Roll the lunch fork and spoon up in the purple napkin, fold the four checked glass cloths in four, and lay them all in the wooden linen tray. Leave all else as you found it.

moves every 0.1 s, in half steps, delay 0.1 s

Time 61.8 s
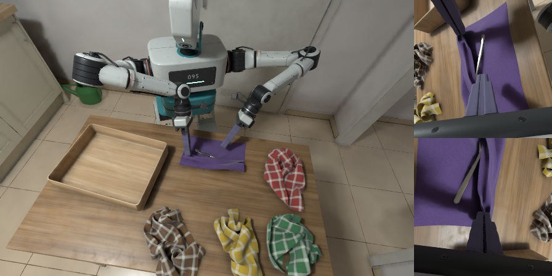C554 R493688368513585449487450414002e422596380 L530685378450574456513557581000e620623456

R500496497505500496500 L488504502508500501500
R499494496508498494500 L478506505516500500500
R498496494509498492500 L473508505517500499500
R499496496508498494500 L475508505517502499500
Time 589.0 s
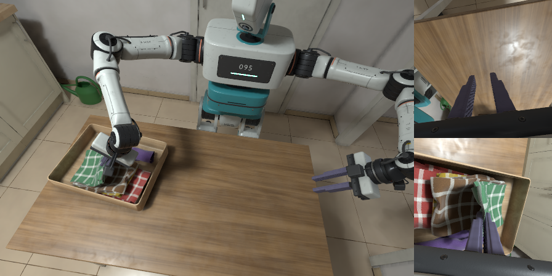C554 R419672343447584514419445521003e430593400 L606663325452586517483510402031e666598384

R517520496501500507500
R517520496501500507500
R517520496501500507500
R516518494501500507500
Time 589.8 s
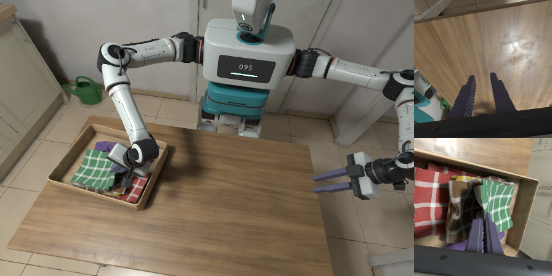C554 R425679341441579516424438520003e435596393 L606663325452586517483510402031e666598384

hold
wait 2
R506506498501500504500
R510512497501500507500
R513514497502500509500
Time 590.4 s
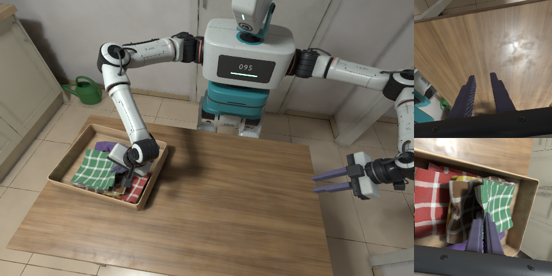C554 R426680341439578516425437520003e437597391 L606663325452586517483510402031e666598384

R513512497502500506500
R513512497502500506500
R513512497501500507500
R513514497502498509500
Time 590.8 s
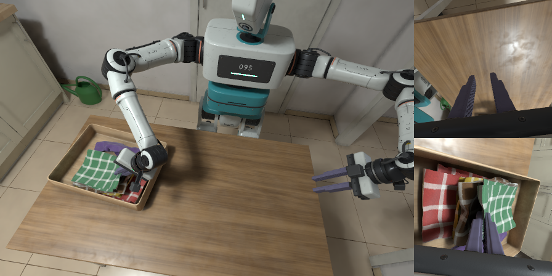C554 R429682340435574517428433519003e441599387 L606663325452586517483510402031e666598384

R513514497502498509500
R513512497501500507500
R513512497502500506500
R509506498501500504500
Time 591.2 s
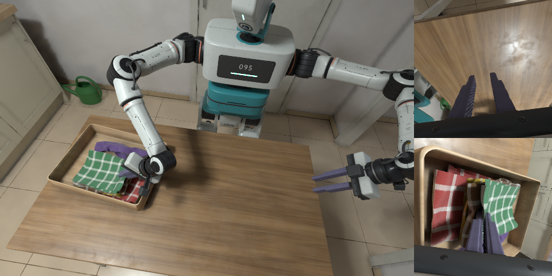C554 R432685340431570518432429518003e446602383 L606663325452586517483510402031e666598384

hold
R500500500
hold
R500500500500500500515
hold
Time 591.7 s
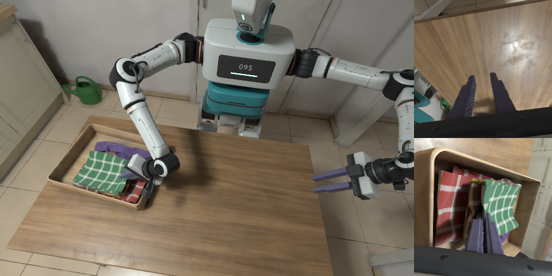C554 R433686339430569518433428517003e446602383 L606663325452586517483510402031e666598384

hold
hold
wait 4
R502500499
R510492497
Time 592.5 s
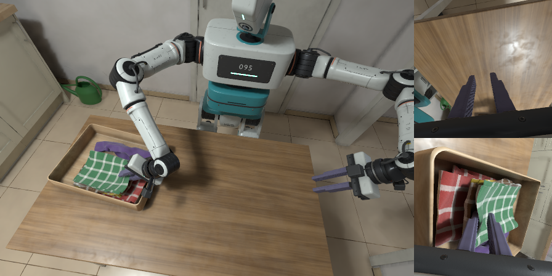C554 R433686339430569518433428518018e446602383 L606663325452586517483510402031e666598384

R519484494
R523480493
R525480495
R526478494
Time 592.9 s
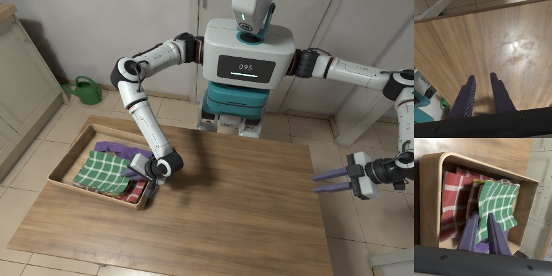C554 R437682338430569518433428517018e449600382 L606663325452586517483510402031e666598384

R528478492
R528478492
R529476494
R529476494
